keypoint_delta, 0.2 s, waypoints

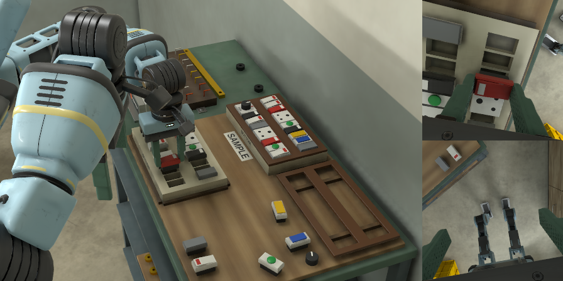R -155 575 701, 0 100 0, -7 0 -100, 110. L -108 858 1067, 0 100 0, -94 -1 -35, 44. Base. Camera 934, -1 60 80, 100 2 0

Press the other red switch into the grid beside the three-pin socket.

R500500500 L499509500511500503493500497
